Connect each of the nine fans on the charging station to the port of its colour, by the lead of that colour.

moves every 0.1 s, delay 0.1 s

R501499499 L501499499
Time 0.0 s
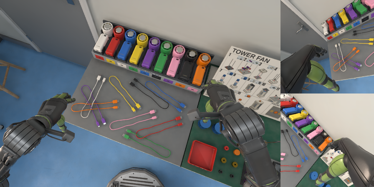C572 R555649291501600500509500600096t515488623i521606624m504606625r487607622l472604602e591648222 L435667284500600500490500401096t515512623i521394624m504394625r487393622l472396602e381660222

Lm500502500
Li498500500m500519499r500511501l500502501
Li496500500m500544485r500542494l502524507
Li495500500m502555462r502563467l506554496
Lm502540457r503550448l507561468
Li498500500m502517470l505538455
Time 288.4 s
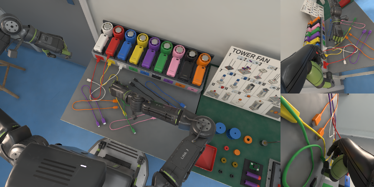C572 R472733339501564576400501500008t517530607i518563608m506543575r490540566l478539560e561678272 L413682352501600500400501507026t516481606i516425607m506456574r490460566l479461559e345652300

R503503499
R503503499
R504502499t500501500
R504502499
R504503499
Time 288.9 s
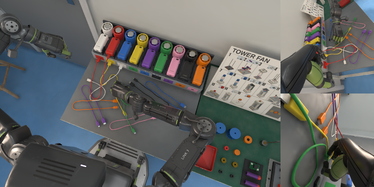C572 R474735339501565576400501500007t518531607i518563608m506543575r490540566l478539560e562679270 L413682352501600500400501507026t516481606i516425607m506456574r490460566l479461559e345652300

R503503499
R503504499500500499500
R502504499
R501503499
hold
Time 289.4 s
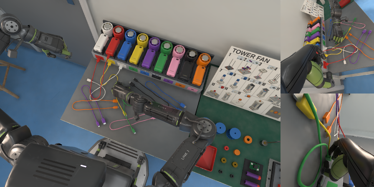C572 R475737339501564577400502500007t517531607i518563608m506543575r490540566l478539560e562680270 L413682352501600500400501507026t516481606i516425607m506456574r490460566l479461559e345652300

R501503499500500500500
Rt500504500i500495500
hold
Rt501504500
Ri501494500
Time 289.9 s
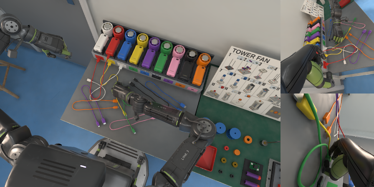C572 R474737339501564577400501500002t517535607i518561608m506543575r490540566l478539560e562680270 L413682352501600500400501507026t516481606i516425607m506456574r490460566l479461559e345652300

hold
Rt500502500i501494500
Rt500497500i501494499
Rt500498500i500498499
Rt500503498i501494497m500500498r500500499l501500499
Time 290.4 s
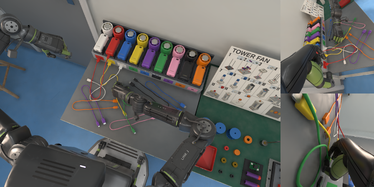C572 R474737339500564577400501500001t517534607i518558609m506543575r490540566l478539560e562680270 L413682352501600500400501507026t516481606i516425607m506456574r490460566l479461559e345652300

Rt501509496i502491495m500500497r500500497l501500497
R503502499t501511494i502488493m500500497
R503495499i502489494m500500497r500500497l501500497
R503486499m500500497r500500497l501500497
R501480499t501508496i502490495m500500497
